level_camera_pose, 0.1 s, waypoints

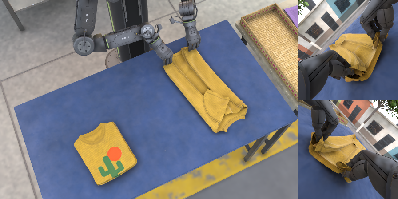R 38 1453 922, 13 99 -7, 74 -14 -65, 0, tips 13 29 105, 18 43 106, 2 42 106, -11 39 103, -23 40 92. L 147 1453 991, 0 99 -11, -32 11 94, 0, tips 16 -35 106, 19 -46 107, 4 -37 103, -11 -38 102, -24 -40 92. Base. Camera 2268, -4 90 44, 100 4 0
R510863480513599493574486435000t500500500i500500500m500500500r500500500l500500500 L537863498500599489468511594000t500500500i500500500m500500500r500500500l500500500 B500500500

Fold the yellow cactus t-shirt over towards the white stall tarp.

R512851477514599491574483435000t506543471i497474485m503485491r500499500 L539851495499600492468508594000t505455468i495530483m500507495
